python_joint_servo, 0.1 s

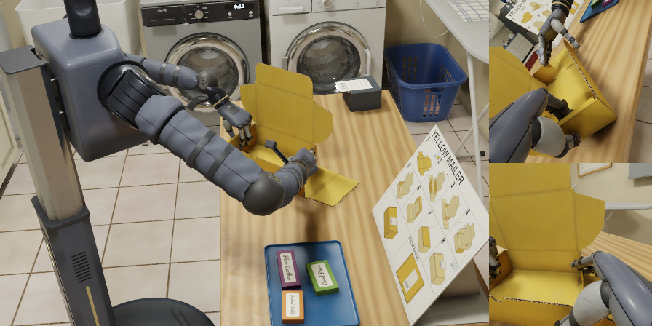R joints 41 50 -79 91 -16 3 120, 526 -107 66, 2 73 -69, 95 19 23, 96, tips 15 -13 123, 21 105 124, 4 108 125, -12 107 121, -28 104 103. L joints 38 45 -63 98 -108 42 147, 487 118 43, 9 -6 -99, -34 93 -9, 8, tips 14 -33 124, 23 -57 124, 6 -55 124, -11 -44 56, -22 -41 51. Torso joints 756. Base. Camera -311 -1394 1084, 40 74 -55, 86 -51 -7
right.servo_j([0.719, 0.871, -1.376, 1.593, -0.274, 0.061, 2.098])
right.gripper.move(0.096)
right.move_thumb(0.015, -0.013, 0.123)
right.move_index(0.021, 0.105, 0.124)
right.move_middle(0.004, 0.108, 0.125)
right.move_ring(-0.012, 0.107, 0.121)
right.move_little(-0.028, 0.104, 0.103)
left.servo_j([0.655, 0.779, -1.104, 1.704, -1.888, 0.738, 2.563])
left.gripper.move(0.008)
left.move_thumb(0.014, -0.033, 0.124)
left.move_index(0.023, -0.057, 0.124)
left.move_middle(0.006, -0.055, 0.124)
left.move_ring(-0.011, -0.044, 0.056)
left.move_little(-0.022, -0.041, 0.051)
torso.move(0.756)
base.move(0.000, 0.000, 0.000)

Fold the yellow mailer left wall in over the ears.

right.servo_j([0.562, 0.901, -1.248, 1.717, -0.287, -0.089, 2.063])
right.move_index(0.021, 0.107, 0.124)
right.move_middle(-0.001, 0.112, 0.124)
right.move_ring(-0.008, 0.100, 0.123)
right.move_little(-0.028, 0.105, 0.102)
left.servo_j([0.701, 0.744, -1.111, 1.603, -1.700, 0.831, 2.371])
left.gripper.move(0.000)
left.move_thumb(0.016, -0.044, 0.122)
left.move_index(0.023, -0.055, 0.124)
left.move_middle(0.006, -0.052, 0.123)
left.move_ring(-0.010, -0.043, 0.056)
left.move_little(-0.021, -0.042, 0.052)
